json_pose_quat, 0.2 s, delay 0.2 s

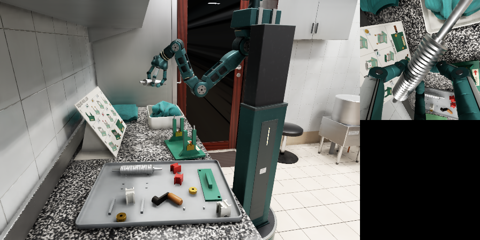R 240 489 1135, 6 33 -94, -85 -47 -22, 39, tips 0 -33 157, 22 13 152, -22 13 152. Base. Camera -945 903 1358, 85 -42 -33, -44 -90 1
{"arm": {"position": [0.240, 0.489, 1.135], "rotation": [0.160, -0.856, 0.488, 0.054], "gripper": 0.039, "thumb": [0.000, -0.033, 0.157], "index": [0.022, 0.013, 0.152], "middle": [-0.022, 0.013, 0.152]}, "base": [0.000, 0.000, 0.000]}

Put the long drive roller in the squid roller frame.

{"arm": {"position": [0.240, 0.486, 1.140], "rotation": [0.163, -0.856, 0.488, 0.053], "gripper": 0.025, "thumb": [0.000, -0.009, 0.149], "index": [0.010, 0.006, 0.148], "middle": [-0.011, 0.006, 0.147]}, "base": [0.000, 0.000, 0.092]}
